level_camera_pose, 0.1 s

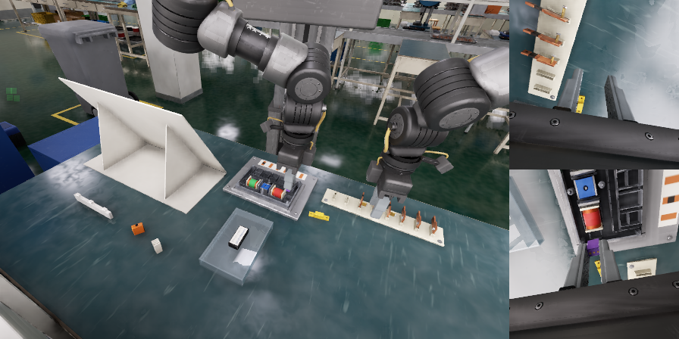R 105 421 478, 0 100 0, 44 0 90, 15. L 293 414 391, 0 100 0, -32 0 -95, 31. Base. Camera 502, 2 62 78, 100 -3 0
R526605369500600500544500590015 L573603348500600500468500405031 B500500500

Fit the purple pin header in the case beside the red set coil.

R527607370500600500547500588000
